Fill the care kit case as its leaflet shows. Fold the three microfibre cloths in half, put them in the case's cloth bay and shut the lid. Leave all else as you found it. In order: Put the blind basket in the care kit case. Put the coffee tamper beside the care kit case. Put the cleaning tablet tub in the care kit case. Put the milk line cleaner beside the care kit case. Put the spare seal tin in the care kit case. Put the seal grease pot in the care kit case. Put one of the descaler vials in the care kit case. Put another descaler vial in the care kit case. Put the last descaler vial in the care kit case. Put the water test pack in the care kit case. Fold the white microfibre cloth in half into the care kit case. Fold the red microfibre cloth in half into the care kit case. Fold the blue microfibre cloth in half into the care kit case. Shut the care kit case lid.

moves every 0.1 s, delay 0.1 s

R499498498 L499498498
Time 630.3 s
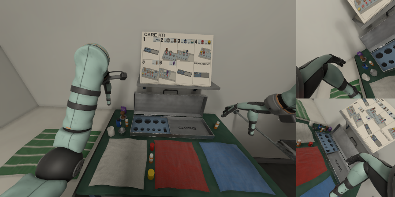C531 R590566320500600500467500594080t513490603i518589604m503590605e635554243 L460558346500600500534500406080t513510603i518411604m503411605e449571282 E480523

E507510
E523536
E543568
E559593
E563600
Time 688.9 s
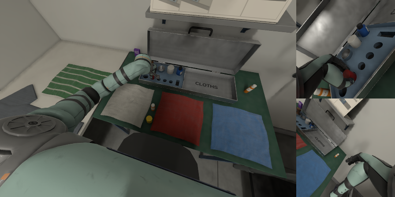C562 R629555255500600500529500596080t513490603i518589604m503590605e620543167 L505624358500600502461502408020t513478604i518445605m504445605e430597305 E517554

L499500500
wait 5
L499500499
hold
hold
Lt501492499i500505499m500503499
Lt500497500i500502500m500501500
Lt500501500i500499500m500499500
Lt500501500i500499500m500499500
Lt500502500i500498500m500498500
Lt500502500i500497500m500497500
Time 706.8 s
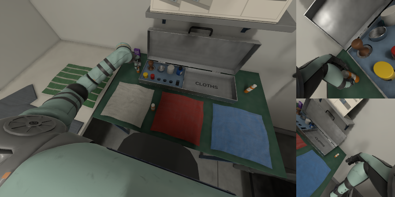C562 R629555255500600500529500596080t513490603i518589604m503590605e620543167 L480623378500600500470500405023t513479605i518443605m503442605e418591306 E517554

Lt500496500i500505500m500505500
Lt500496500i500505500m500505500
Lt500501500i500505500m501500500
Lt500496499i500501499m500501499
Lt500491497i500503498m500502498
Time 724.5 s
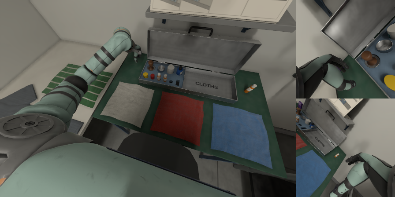C562 R629555255500600500529500596080t513490603i518589604m503590605e620543167 L480608384500600500470500405036t513485605i518437605m503436605e420583312 E517554

L478499531
L482499526
L485499520
L490498514
L494498508
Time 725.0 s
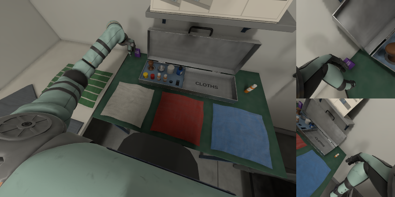C562 R629555255500600500529500596080t513490603i518589604m503590605e620543166 L471608397500600500470500405036t513485605i518437605m503436605e423579315 E517554

L497499503
hold
hold
hold
R501499499501501500500
R508501500502503501500
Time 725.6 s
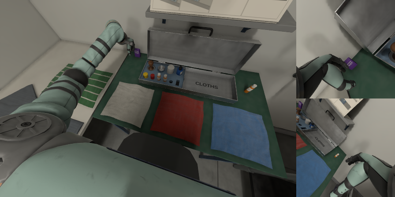C562 R629555255500600500530500595080t513490603i518589604m503590605e620543166 L470608398500600500470500405036t513485605i518437605m503436605e423579316 E517554

R516504502503505502500e503513503
R524509504505507502500e505522508
R531514506506509503500e506528510
R535521509506511505500e506532514 Le501500501
R537529515506511506500e507536521
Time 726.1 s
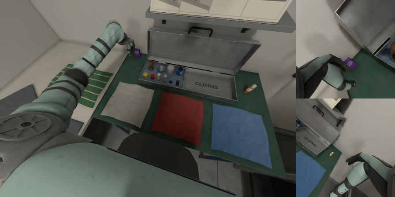C562 R644562259494599510544494590080t513490603i518589604m503590605e622556171 L470609398500600500470500405036t513485605i518437605m503436605e423579316 E517554

R535536522505511506500e507540527
R530542531503510505500e507541535
R523547541501507505500e507538544
R514549551499504504500e506535551
R504547558497502502500e504530557
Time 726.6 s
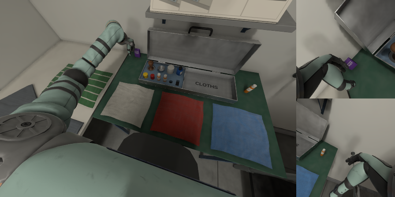C562 R658586278484598514557497582080t513490603i518589604m503590605e626576191 L470608398499600500470500405036t513485605i518437605m503436605e423579316 E517554

R494541564496500499500e501524560
R486532566496498497500e499516560 L498498500500500499500
R480524564496496494500e497509559
R478515558496495492500
R479508550496495492500 L499498498
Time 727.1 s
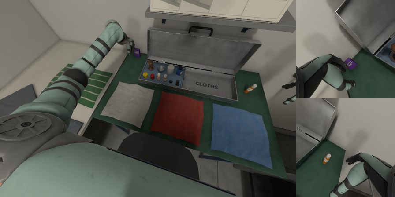C562 R652604312490599504553502585080t513490603i518589604m503590605e625583222 L470608398500600500470500405036t513485605i518437605m503436605e422579315 E517554

R481503541497495492500e494496540
R485499531498496493500e496494529
R490497519499498495500
R495497508500499497500
R498498502
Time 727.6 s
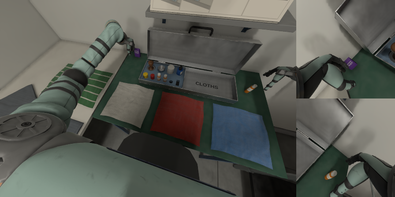C562 R646605327500600499548501588080t513490603i518589604m503590605e624581236 L470608398500600500470500405036t513485605i518437605m503436605e422579315 E517554

hold
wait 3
R499497498
hold
R499497498
hold
